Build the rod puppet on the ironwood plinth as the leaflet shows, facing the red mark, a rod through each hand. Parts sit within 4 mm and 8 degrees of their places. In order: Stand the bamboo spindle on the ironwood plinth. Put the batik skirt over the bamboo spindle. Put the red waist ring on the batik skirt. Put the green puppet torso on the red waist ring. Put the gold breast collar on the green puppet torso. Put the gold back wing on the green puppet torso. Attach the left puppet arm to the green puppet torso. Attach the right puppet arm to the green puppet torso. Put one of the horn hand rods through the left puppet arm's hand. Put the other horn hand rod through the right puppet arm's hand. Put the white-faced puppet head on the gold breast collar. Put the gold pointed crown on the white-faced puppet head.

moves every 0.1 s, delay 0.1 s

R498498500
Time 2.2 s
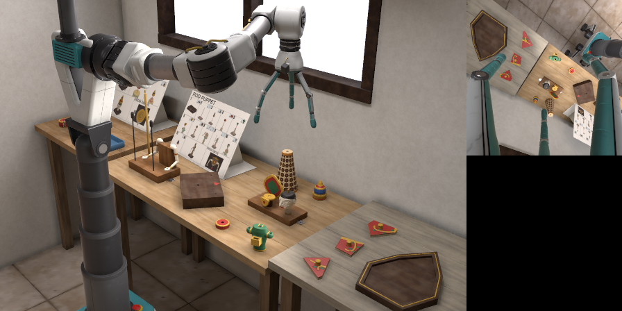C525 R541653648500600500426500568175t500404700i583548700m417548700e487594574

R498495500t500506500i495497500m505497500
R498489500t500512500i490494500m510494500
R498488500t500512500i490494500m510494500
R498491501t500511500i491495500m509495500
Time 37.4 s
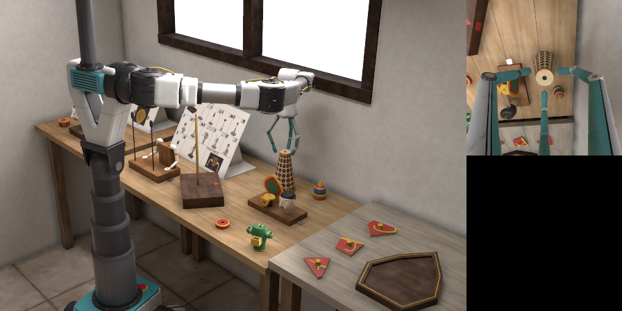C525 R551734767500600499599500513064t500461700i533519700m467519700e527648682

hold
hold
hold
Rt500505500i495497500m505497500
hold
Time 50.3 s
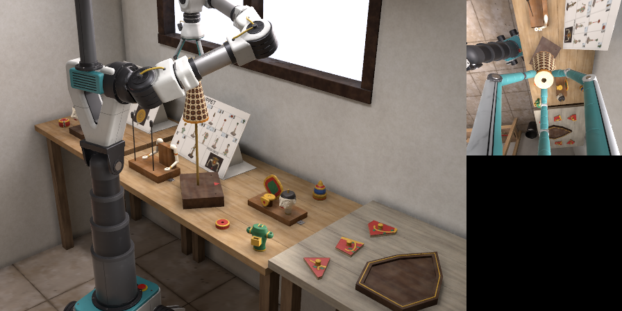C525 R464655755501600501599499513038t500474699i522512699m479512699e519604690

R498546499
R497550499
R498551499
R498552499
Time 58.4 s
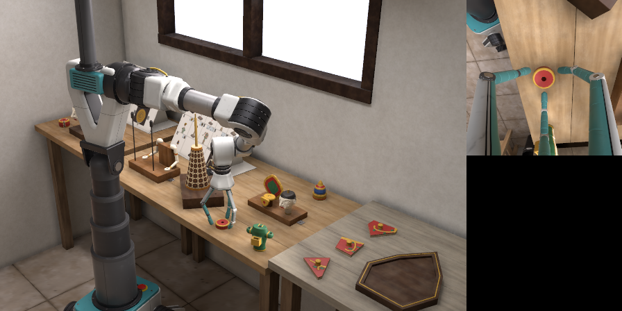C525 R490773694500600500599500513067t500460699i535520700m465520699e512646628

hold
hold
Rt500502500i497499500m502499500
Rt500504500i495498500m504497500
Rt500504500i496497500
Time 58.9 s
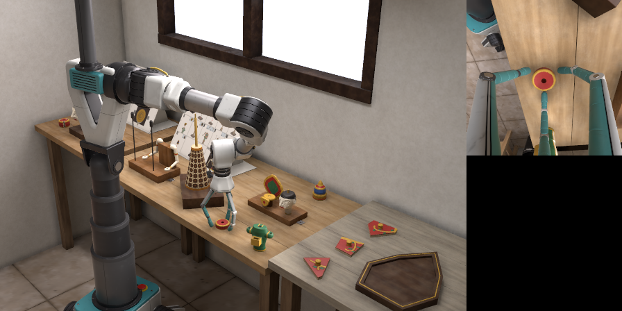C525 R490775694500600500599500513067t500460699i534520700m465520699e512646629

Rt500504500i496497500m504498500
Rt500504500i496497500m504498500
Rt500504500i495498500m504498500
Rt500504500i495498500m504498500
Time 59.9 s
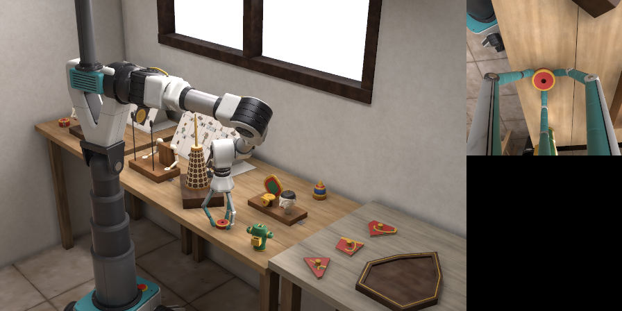C525 R490775694500600500599500513047t500469699i525514699m474515699e512646629

Rm513492496
hold
hold
R498483500
R498466501
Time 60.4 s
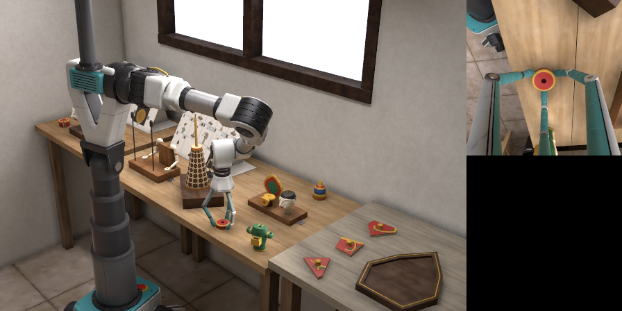C525 R490775694500600500599500513046t500470699i524515699m474515699e512646629

R497444505
R494431509
R491425518
R487425526
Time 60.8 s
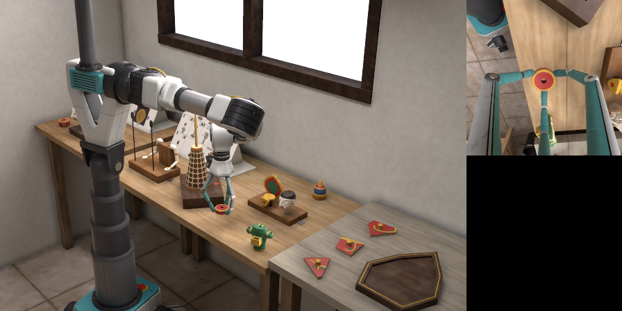C525 R490757696500600500599500513046t500470699i524515699m474515699e506643620

R484428535
R481431542
R479433546
R478434547
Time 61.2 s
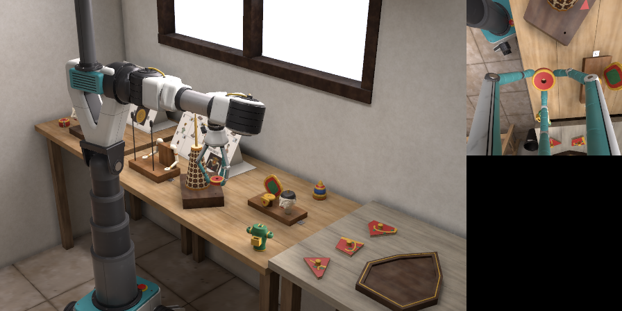C525 R485733707500600500599500513046t500470699i524515699m474515699e508642623

R478435548
R478435548
R478435548
R477434547
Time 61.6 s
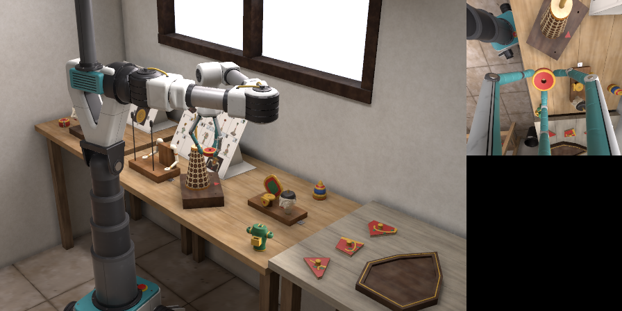C525 R477709725500600500599500513046t500470699i524515699m474515699e522640650

R477435547e515468569
R478436545
R480442541
R482452535
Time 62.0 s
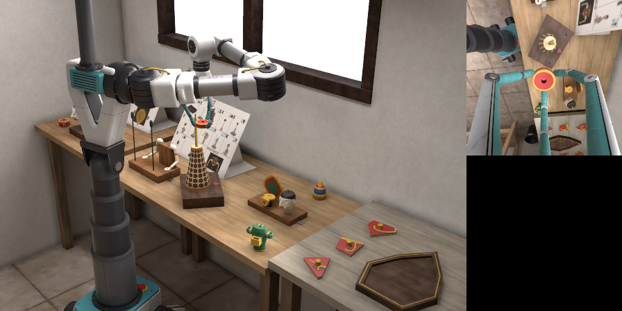C525 R470688740500600500599500513046t500470699i524515699m474515699e526629674

R486474526
R491493516
R495503508i487491496m513491496
hold
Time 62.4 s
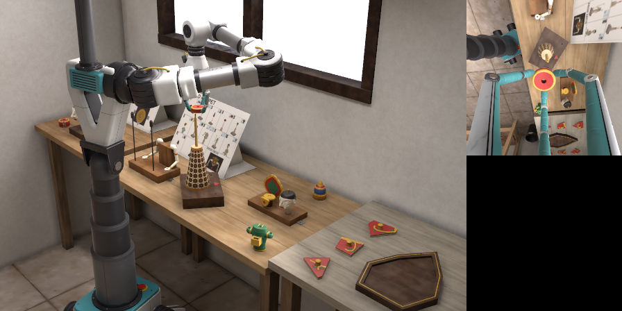C525 R467683747500600500599500513046t500470699i524515699m474515699e526625683

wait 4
R498500499
hold
hold
R498499499
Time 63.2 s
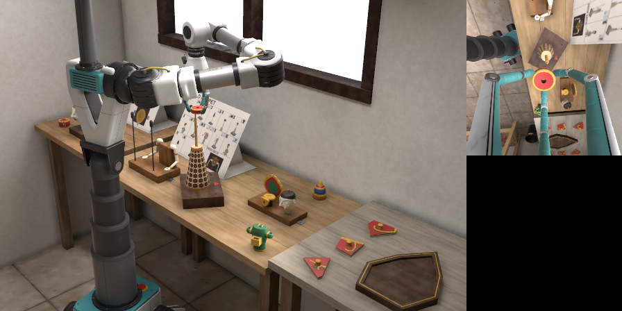C525 R467683747500600500599500513046t500470699i524514699m474515699e526626684

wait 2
R494501510
R491503520
R489506524
R491508520
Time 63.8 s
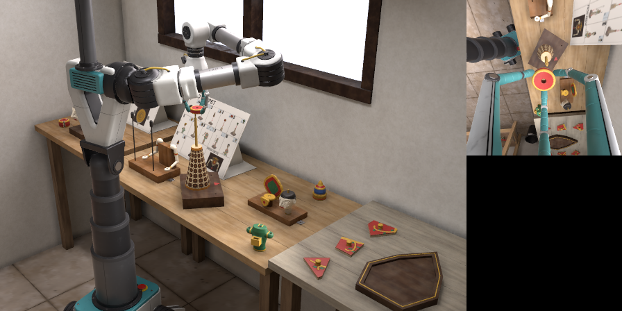C525 R465684751500600500599500513046t500470699i524514699m474515699e525625690

R494506511
hold
hold
hold
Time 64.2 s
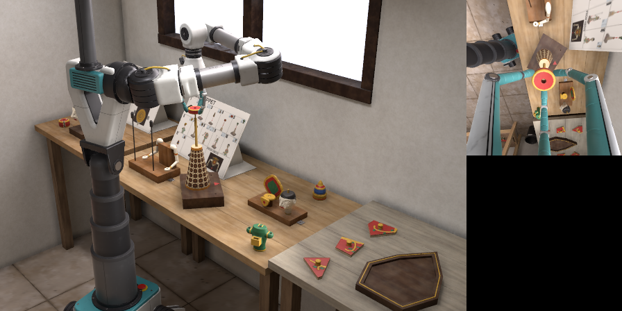C525 R464686755500600500599500513046t500470699i524514699m474515699e525626693

hold
R498501500
R498503500
R498505500
R498506500
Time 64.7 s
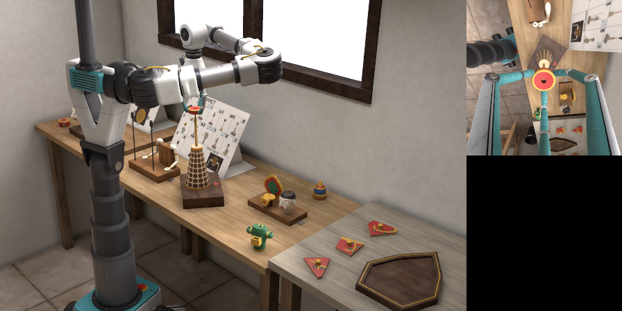C525 R464687755500600500599500513046t500470699i524514699m474515699e525626693

R498506499
R499506499
R499506500
R499506500e500501495
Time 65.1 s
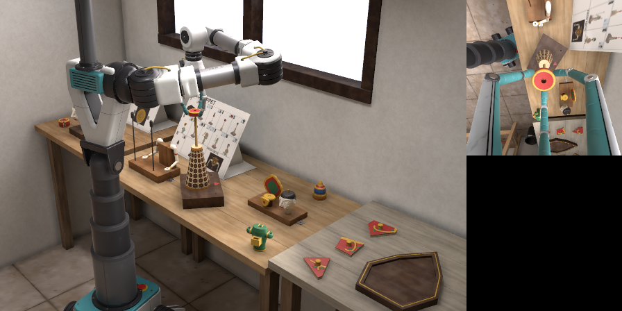C525 R464689755500600500599500513046t500470699i524514699m474515699e525627693

R498505500
R498504500
R498503499
R498503500
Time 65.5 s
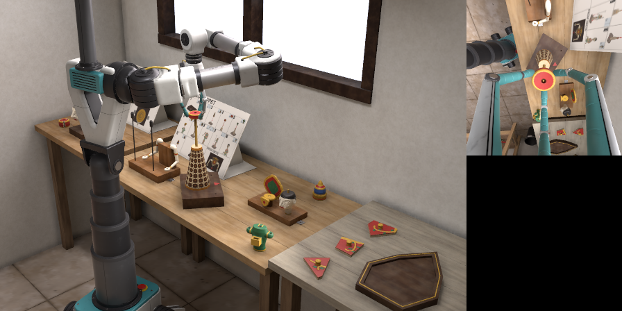C525 R464691755500600500599500513046t500470699i524514699m474515699e525627693

R498503500
R498502500
hold
hold
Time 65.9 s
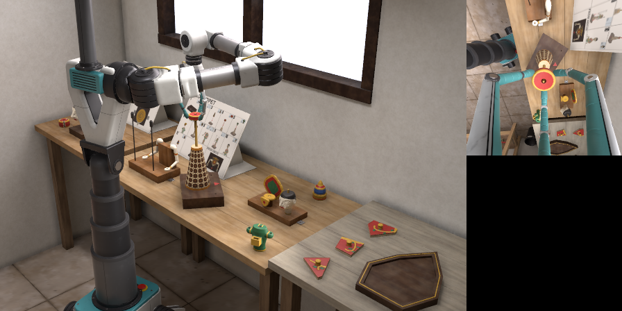C525 R464693755500600500599500513046t500470699i524514699m474515699e525628693

R498500500
hold
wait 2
R499513499
R499528499
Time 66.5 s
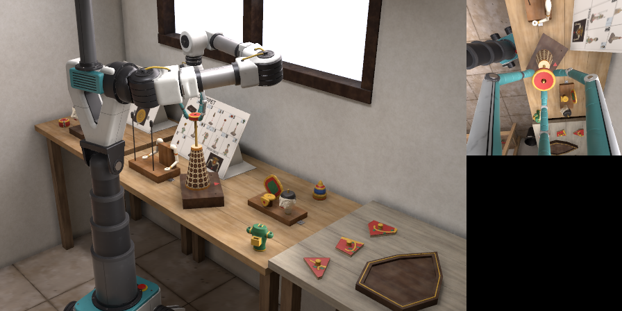C525 R464693755500600500599500513046t500470699i524514699m474515699e525628693

R499543499
R499550499
R499551500e501521497
R499548499
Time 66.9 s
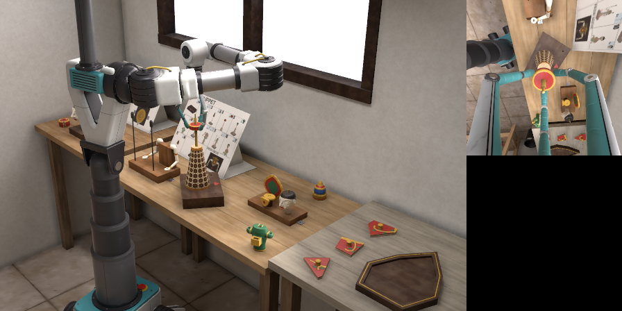C525 R464705755500600500599500513046t500470699i524514699m474515699e526634693

R499539499
R498528499
R498516499
hold
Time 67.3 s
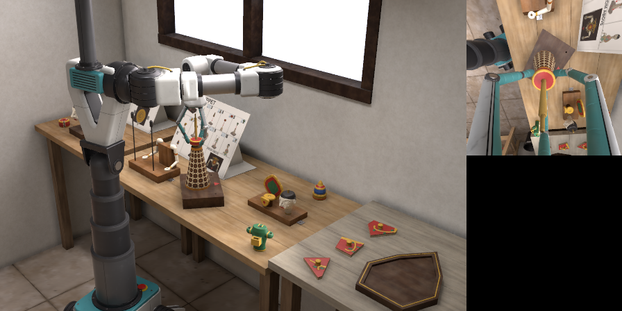C525 R464719755500600500599500513046t500470699i524514699m474515699e526639693

R498501500
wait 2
Rt500505499i494496498m506495498
Rt500501500i500500501m501500500
Rt500499500i501500500m499500500
Rt500498500i501501500m499501500
Rt500498500i502501500m498501500
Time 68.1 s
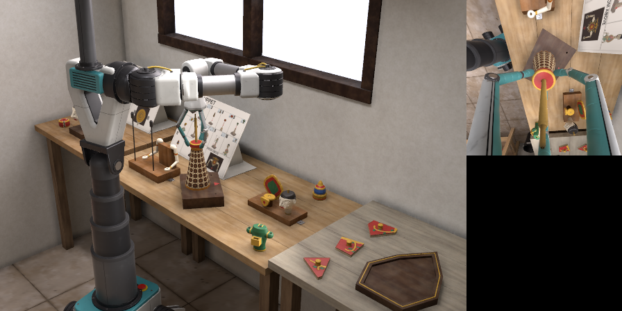C525 R464721755500600500599500513051t500467699i526516700m472516699e526640693

Rt500497500i502501500m498501500
Rt500495500i507504500m495503500
hold
Rt500497500
hold
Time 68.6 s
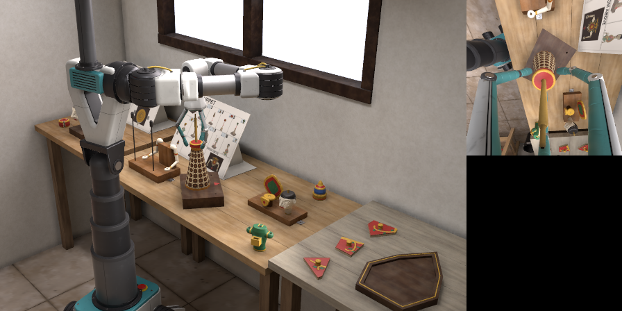C525 R464721755500600500599500513062t500463699i532519700m468519699e526640693

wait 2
R499483500t500498500i502501500m498501500
R499465500
R499444500
R498430499e499471493
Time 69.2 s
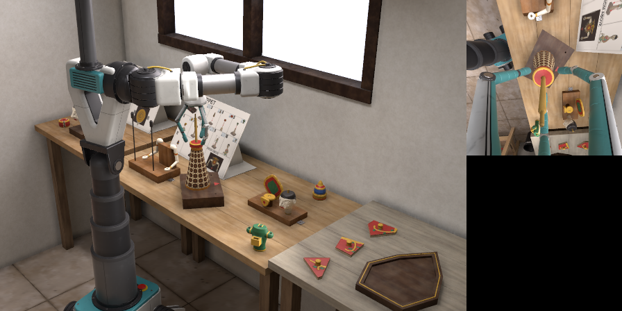C525 R464715755500600500599500513067t500460699i535520700m466520699e526639693

R498422499e497466495
R500423495e497467490
R510445478
R522474459
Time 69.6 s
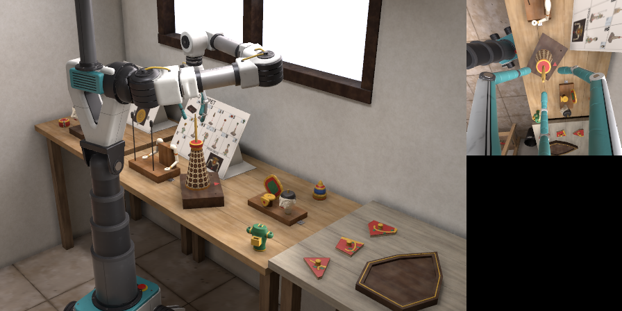C525 R464690754500600501599500513067t500460699i535520700m465520699e526628692

R532502443
R536520436
R536528435499501500500
R536531435499501499500
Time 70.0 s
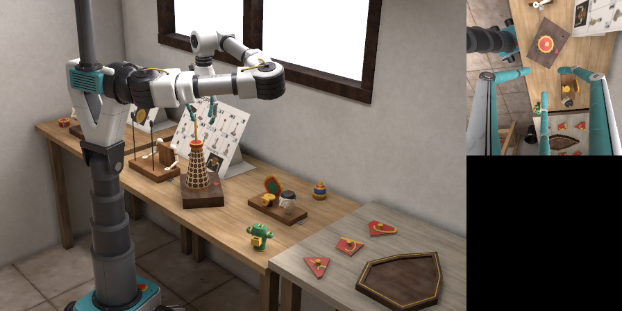C525 R475691736500600501599500513067t500460699i535520700m465520699e526631669

R535531435499501499500
R535531435
R535530435
R535531435500501499500
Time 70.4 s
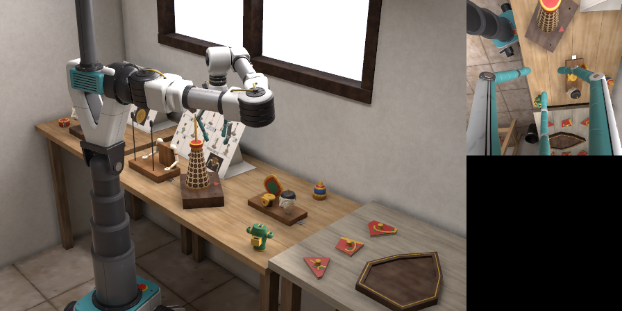C525 R488701715500600500599500512067t500460699i535520700m465520699e516640635

R536531435
R536531434
R536530434
R536531434499501499500
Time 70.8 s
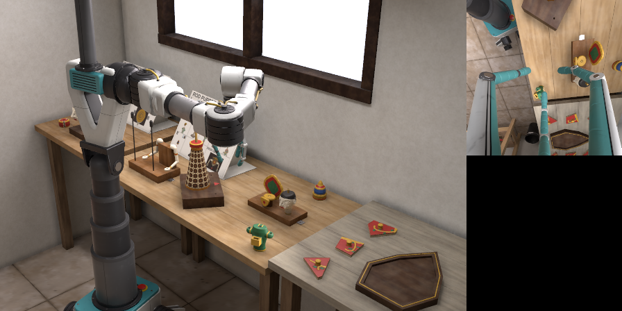C525 R501712693500600501599500511067t500460699i535520700m465520699e494644607

R536531435
R536532436
R535536439
R532541444
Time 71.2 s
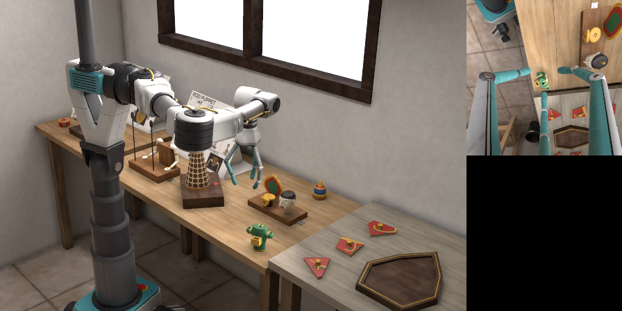C525 R514723672500600500599500510067t500460699i535520700m465520699e474642594

R524546457
R516547472
R507541486
R502531495
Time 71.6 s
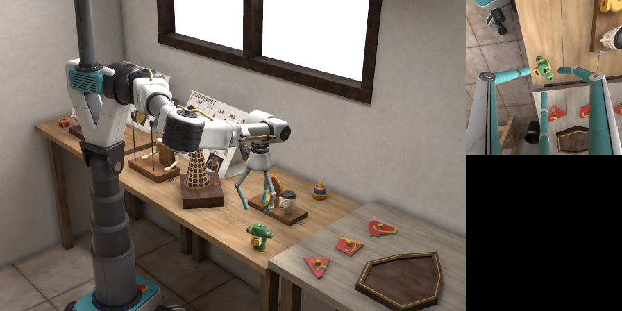C525 R522740657500600500599500510067t500460699i535520700m465520699e468641591

R500518499500501500500
hold
R500502501
Re486542497
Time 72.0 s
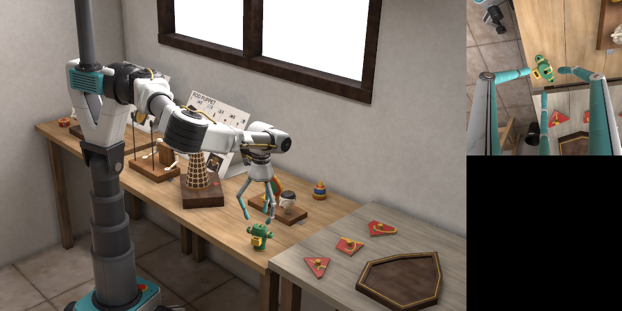C525 R523745657500600500600500509067t500460699i535520700m465520699e469642592

hold
hold
R498499501
hold
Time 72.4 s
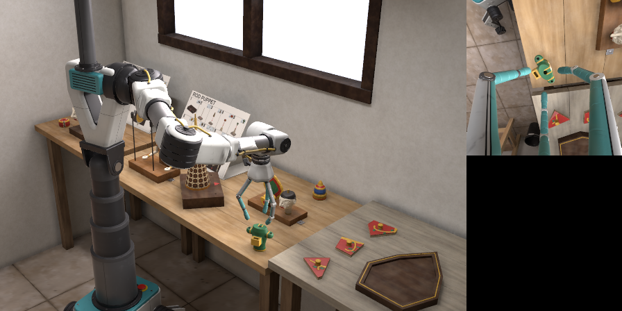C525 R523745657500600501600500509067t500460699i535520700m465520699e465652591

hold
R499508501t500504500i496497500m504498500
R499518501i494496499m506497499
R499526501t500501500i498499500m501499500e506507503
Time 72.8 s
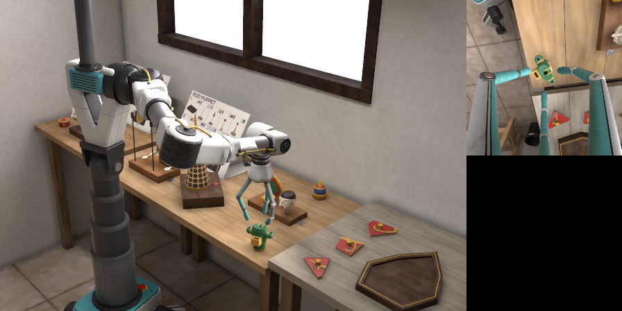C525 R523746657500600500600500509063t500462699i533519700m467519699e465652591

R499527501500499500500t500502500i497499500m502499500e505510503
R499524501t500508499i491495498m509495499
R499518501t500501500i497498500m502499500
R499511501i503501501m498501501
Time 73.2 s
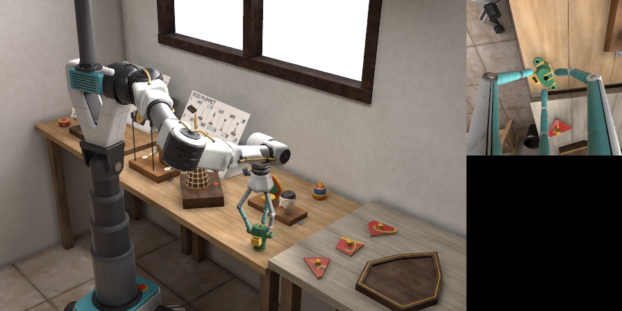C525 R522755657500600500599500510048t500468699i525515698m474515698e467654592

Rt500496501
hold
Ri501501500
hold
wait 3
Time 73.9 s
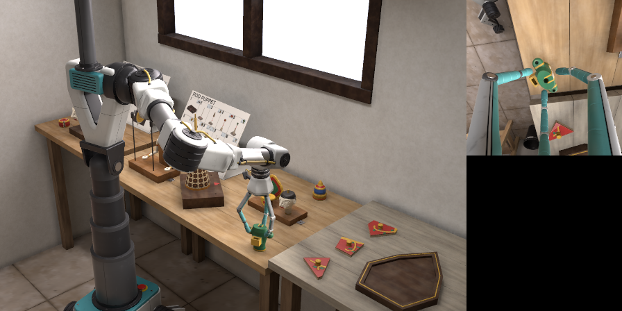C525 R522758657500600500599500510058t500464699i531518700m470518700e468655592

R500498502
hold
hold
R500499501
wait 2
Rt500505500i495497500m505497500
hold
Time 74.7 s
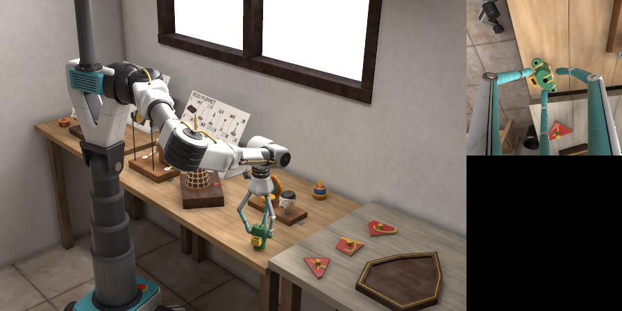C525 R523757657500600500599500510058t500464699i531518700m470518700e468655592

Rt500505500i495497500m505497500
Rt500505500i495497500m505497500
Rt500505500i495497500m505497500
R499499501t500505500i495497500m505497500
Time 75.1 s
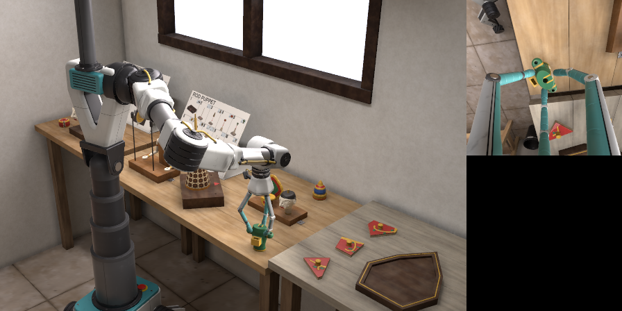C525 R523757657500600500599500510044t500471699i525514700m476514700e468655592

Rt500505500i495497500m505497500
Rt500501500i498499499m502499499
Rt500506498i491495497m509495497
Rt500512496i484491494m516491494
Rt500515495i479488492m520489492
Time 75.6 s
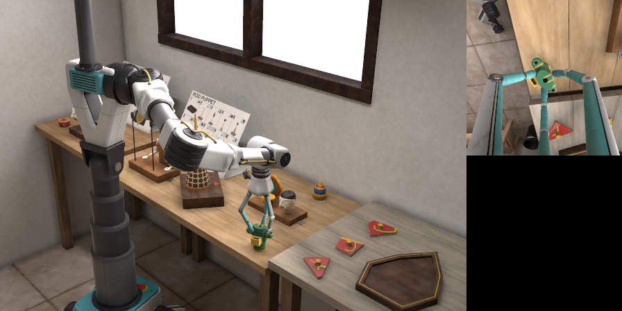C525 R523757657500600500599500510036t500476699i521512700m480512699e468655592

Rm520489493
Rm519490494
Ri480488493m519491494
hold
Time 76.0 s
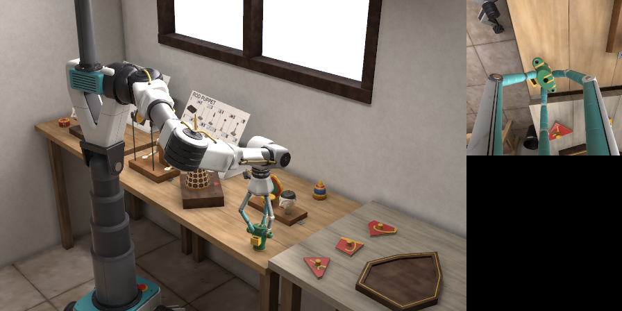C525 R523758657500600500599500510034t500477698i521512699m480511699e468655592

hold
R499483501e497497498
R499466502e495493497
R496445506500502500500t500512497i480487493m520492494e493489496
R490433513500504500500e493490496
R483430524499507500500e501492499
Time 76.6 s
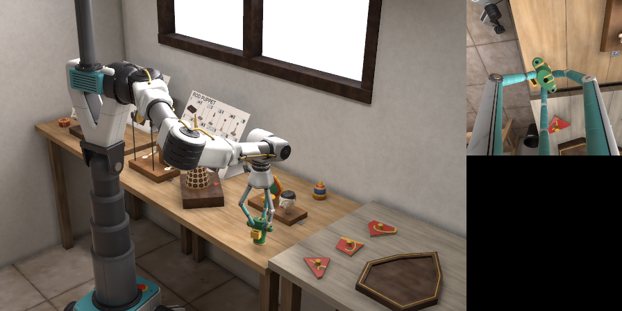C525 R523749658500600501600500510034t500477698i521512700m481511699e467653591

R476433535499510500500e510492502
R470441546499513500500e522494507
R465448553500516500500e532495514
R463452556500517501500e541498519
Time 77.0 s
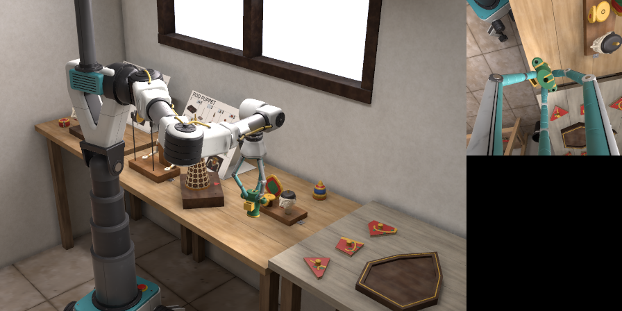C525 R516727667501600500600499499034t500477698i522512700m481511699e468650592

R462454557500517501500e550496527
R462455558500517501500e556494532
R461456558500518500500i478489492m519493494e561490540
R461455558500518500500e565487551
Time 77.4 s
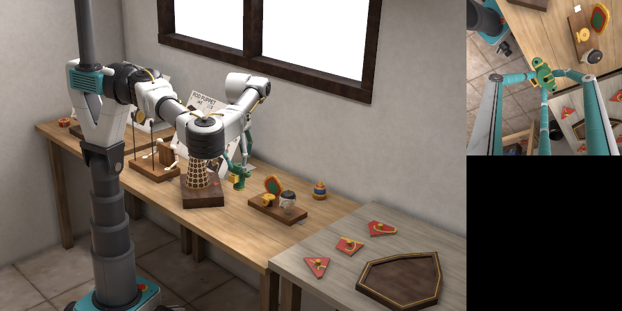C525 R503711686501600500598499480034t500477698i522512700m481511699e484649600

R461455557500518501500e566484561
R461455558500518501500
R461455558500518501500
R460455557500518500500
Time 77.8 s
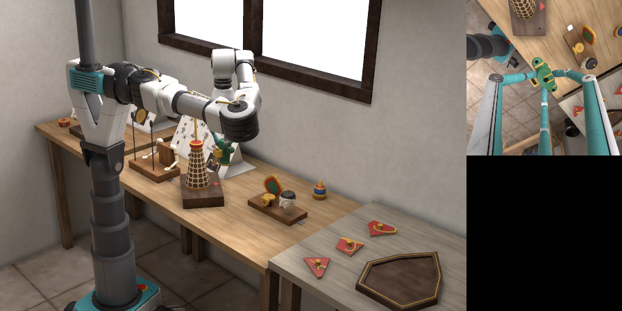C525 R489695707501600500591499458034t500477698i522512700m481512699e512641629

R460455557501518500500
R459455557501518500500e532469592
R459455557501517501500e520464590
R460455556500517501500e511462585
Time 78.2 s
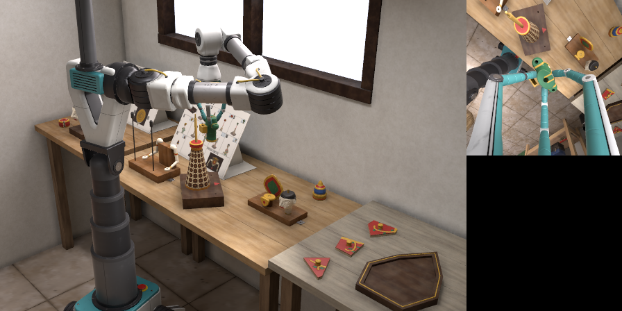C525 R478682724501600500582499443034t500477698i522512700m481512699e523633654

R461456555500517500500e502461580
R464461549500516500500
R468469542501514500500
R477486529501510500500
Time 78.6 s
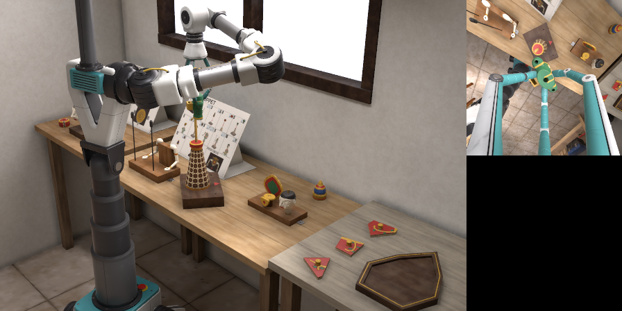C525 R465668742501600499569499428034t500477698i522512700m481512699e525619684

R486501517
R494508507
hold
hold
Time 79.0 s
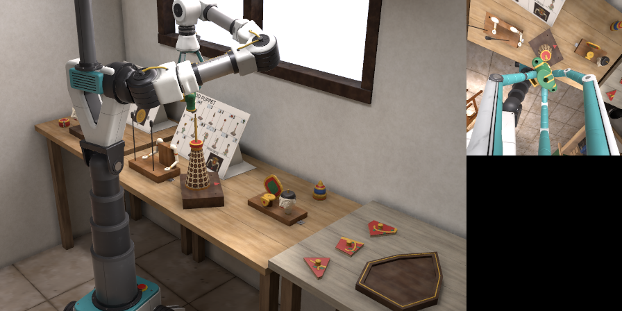C525 R459665750501600499563499422034t500477698i522512700m481512699e523616694

Rt501506499i483492495m513496497
Rt501506499
Ri482491494
Rt501507498i481490493m513496496
